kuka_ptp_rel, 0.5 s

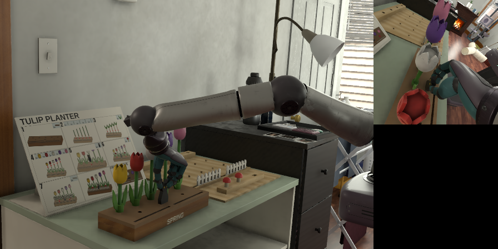R joints -52 70 -31 39 -3 96 138, 584 321 107, 18 -4 -98, -17 -99 1, 16, tips 15 31 124, 24 67 126, 6 57 122, -10 43 56, -22 41 51. Torso joints 614. Base. Camera -197 1248 495, 60 -78 -17, -79 -61 5

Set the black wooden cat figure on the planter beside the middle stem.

PTP_REL {A1 0.01, A2 0.02, A3 0.00, A4 -0.05, A5 0.00, A6 0.03, A7 0.00}
GRIP(23.9)
SET_thumb({thumb_x -3.1, thumb_y -21.0, thumb_z 4.9})
SET_index({index_x 2.4, index_y 20.9, index_z 5.2})
SET_middle({middle_x 0.0, middle_y 5.2, middle_z 0.4})
